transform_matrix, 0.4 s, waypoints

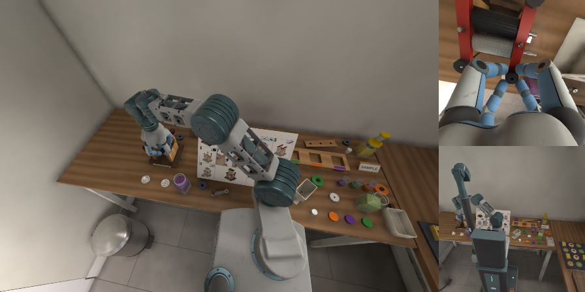R 364 502 159, 0 0 -100, -52 -86 0, 26, tips 0 -23 157, 22 0 158, 0 22 158, -23 0 157. Base. Head 10 55. Camera 11 176 767, 56 10 -82, 17 -98 0
matrix: 0.855 -0.518 0.004 0.364 -0.518 -0.855 -0.001 0.502 0.004 -0.001 -1.000 0.159; gripper: 0.026; thumb: 0.000 -0.023 0.157; index: 0.022 0.000 0.158; middle: 0.000 0.022 0.158; ring: -0.023 0.000 0.157
base: 0.000 0.000 0.000
head: 0.175 0.961

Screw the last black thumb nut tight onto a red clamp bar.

matrix: 0.402 -0.915 0.003 0.363 -0.915 -0.402 -0.002 0.502 0.003 -0.002 -1.000 0.158; gripper: 0.007; thumb: 0.000 -0.017 0.155; index: 0.014 0.000 0.154; middle: 0.000 0.014 0.154; ring: -0.016 0.000 0.154
